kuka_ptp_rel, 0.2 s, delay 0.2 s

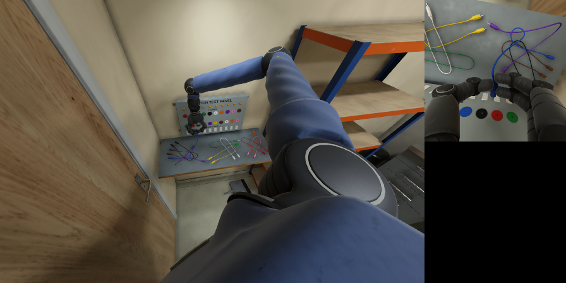R joints 94 60 -115 94 -68 -1 63, 747 -523 192, 3 -2 -100, 48 88 0, 1, tips 0 -14 159, 15 7 160, -15 12 161. Torso joints 918. Base. Head -44 46. Camera 115 -66 914, 49 -48 -73, -70 -72 0

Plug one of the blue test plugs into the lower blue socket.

PTP_REL {A1 -1.46, A2 -0.11, A3 0.17, A4 -4.04, A5 1.24, A6 1.08, A7 -2.77}
GRIP(0.0)
SET_thumb({thumb_x 0.0, thumb_y 1.1, thumb_z -0.5})
SET_index({index_x 0.0, index_y -1.2, index_z -0.6})
SET_middle({middle_x 0.0, middle_y -1.0, middle_z -0.5})
SET_base({forward 0.2, left 0.0, turn_left 0.05})
